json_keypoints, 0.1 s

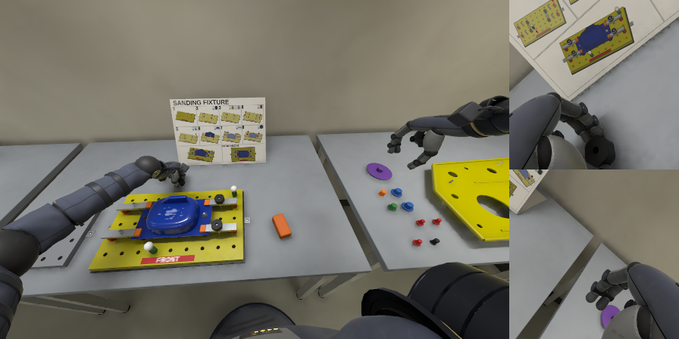R 361 -469 303, 0 0 -100, 100 -9 0, 44, tips 15 17 124, 24 77 125, 6 76 125, -10 40 66, -21 39 60. L 676 180 20, 0 1 -100, -98 18 0, 31, tips 15 -24 124, 24 -71 125, 6 -70 125, -10 -40 65, -22 -39 59. Base. Head -14 46. Camera 128 -19 600, 67 -16 -72, -24 -97 0
{"right": {"points": [361.2, -468.7, 423.1, 329.3, -465.7, 303.1, 393.1, -471.5, 303.1], "thumb": [14.8, 17.3, 124.4], "index": [23.9, 76.6, 125.2], "middle": [5.8, 76.1, 125.5], "ring": [-9.8, 40.4, 66.0], "little": [-21.0, 38.7, 59.9]}, "left": {"points": [675.7, 179.6, 140.5, 650.6, 184.9, 20.5, 701.1, 175.5, 20.5], "thumb": [15.2, -24.0, 124.3], "index": [23.8, -70.6, 125.2], "middle": [6.3, -70.0, 125.1], "ring": [-9.8, -40.1, 65.4], "little": [-21.5, -39.1, 59.1]}, "base": [0.0, 0.0, 0.000], "head": [-0.239, 0.804]}

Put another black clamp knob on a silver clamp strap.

{"right": {"points": [361.3, -468.8, 423.1, 329.5, -465.8, 303.1, 393.1, -471.6, 303.1], "thumb": [14.5, 16.7, 124.4], "index": [23.9, 77.0, 125.2], "middle": [5.8, 76.8, 125.4], "ring": [-9.9, 39.8, 65.3], "little": [-20.7, 38.6, 59.9]}, "left": {"points": [674.1, 180.9, 153.3, 656.9, 184.8, 33.3, 691.7, 178.3, 33.3], "thumb": [15.2, -31.0, 123.3], "index": [23.8, -66.6, 125.2], "middle": [6.3, -67.0, 124.1], "ring": [-9.8, -40.1, 62.8], "little": [-20.7, -39.1, 56.5]}, "head": [-0.237, 0.805]}
